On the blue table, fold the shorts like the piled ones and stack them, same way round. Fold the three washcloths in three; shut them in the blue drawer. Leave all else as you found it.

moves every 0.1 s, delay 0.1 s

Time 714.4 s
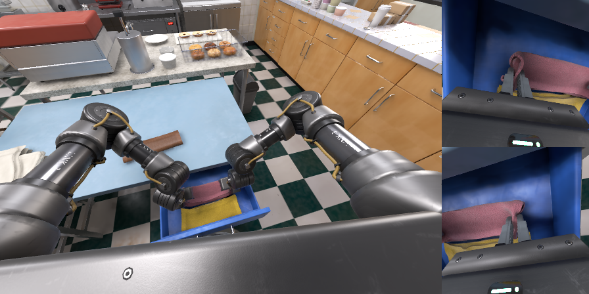C554 R510671316484596524595508530010e564574335 L461671302500596529597492525010e421574320 E494554

hold
hold
hold
R500500500
R500501501 L500501501
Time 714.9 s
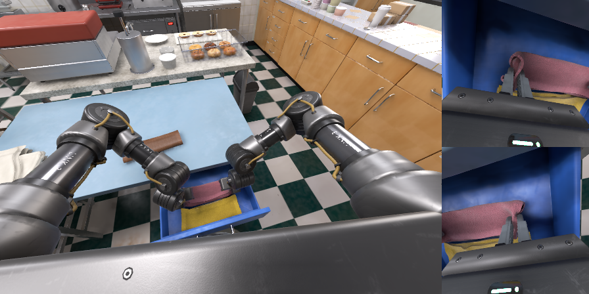C554 R510671316484596524595508529010e564574335 L461671302500596529597492525010e421574320 E494554

R500503501 L500502502
R499504502 L499503502
R499504502 L499503502
R499503502 L499504502
R500503501 L500504502500500499500
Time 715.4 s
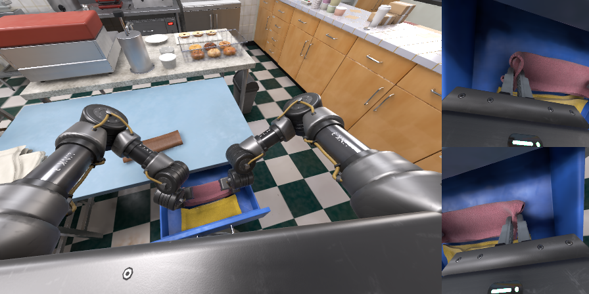C554 R510672317484596524595508529010e565576335 L460672303500596529597492524010e420575320 E494554

R500503501 L500504501e490507496
R500504502 L499503502e489509494
R499504502 L499503502e490510495
R499504502 L499503502e491509495
R499503501 L499504502e493507496
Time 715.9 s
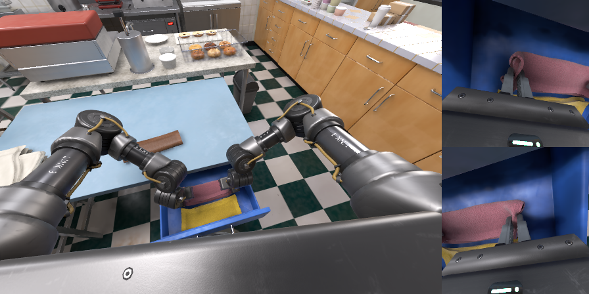C554 R510674318484596524595508529010e565577334 L460674304501596529597491524010e415578318 E494554

R500503501 L499503502
R500503501 L500504501
R500504501 L500504500
R500504500 L500504500
R500504500 L500503500
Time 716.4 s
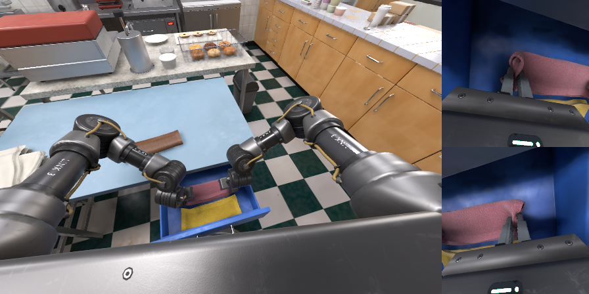C554 R510676318484596524595508529010e565578334 L460676305501596529597491524010e413580316 E494554

R500503500 L500504500
R500503501 L500504500
R500500500 L500500500
hold
hold
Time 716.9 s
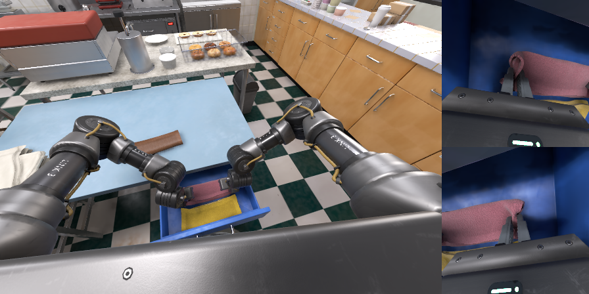C554 R510676319484596524595508529010e566578334 L460676305502596529597491524010e413581316 E494554

hold
L500500500
hold
R500500500500500500510 L500500500500500500510
R501500501500500500507 L498500500500499500507
R503500501500500500513 L497500500500499500513
R504500501500500499500 L496500499500500501500
R504500501501500499512 L496500499500500501513
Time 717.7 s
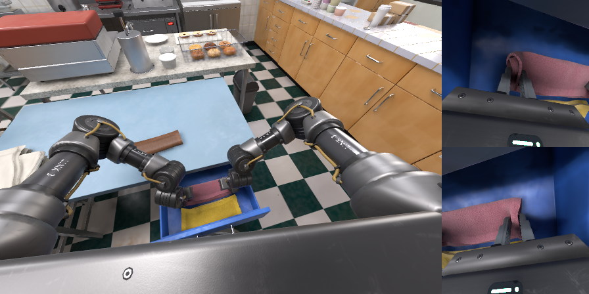C554 R510676319484596524595508529017e566578334 L459676304501596529596491525019e412581316 E494554

R504500501 L496500499500500501500
R504500501500501499507 L495500499500500501507
R504500501 L496500499
R504499502500500499506 L496500499500499501506
R505499502 L496500499
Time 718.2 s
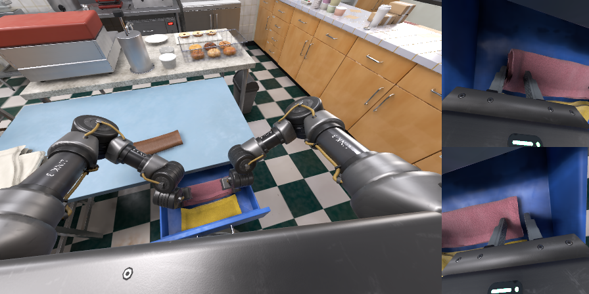C554 R512676319486596524596507529042e567578334 L457676304500596529597493525043e412580316 E494554

R505500501501500499507 L496499499499500501507
R504500501 L496499499499500501500
R503500501 L496499499
L497500498
L498500499
